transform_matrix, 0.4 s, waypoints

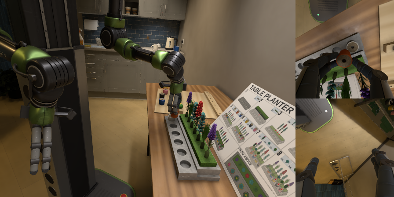R 137 -267 119, 7 -35 -93, 89 -40 22, 126, tips 0 -75 146, 12 74 147, -12 74 147. L 374 234 107, 7 -2 -100, 4 100 -2, 30, tips 0 24 145, 12 -23 146, -12 -23 146. Base. Camera 542 -451 453, -38 83 -40, 89 44 6
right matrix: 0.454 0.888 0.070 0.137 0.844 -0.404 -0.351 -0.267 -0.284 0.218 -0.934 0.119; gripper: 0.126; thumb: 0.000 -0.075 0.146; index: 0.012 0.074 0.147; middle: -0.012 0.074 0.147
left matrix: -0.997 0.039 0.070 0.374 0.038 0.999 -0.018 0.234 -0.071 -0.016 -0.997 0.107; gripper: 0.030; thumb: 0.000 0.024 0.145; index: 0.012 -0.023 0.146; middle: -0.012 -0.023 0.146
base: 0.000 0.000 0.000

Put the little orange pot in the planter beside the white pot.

right matrix: 0.459 0.886 0.070 0.137 0.843 -0.409 -0.350 -0.267 -0.281 0.220 -0.934 0.119
left matrix: -0.995 0.062 0.073 0.384 0.059 0.998 -0.033 0.205 -0.075 -0.028 -0.997 0.087; gripper: 0.015; thumb: 0.000 0.011 0.141; index: 0.012 -0.012 0.143; middle: -0.012 -0.010 0.142
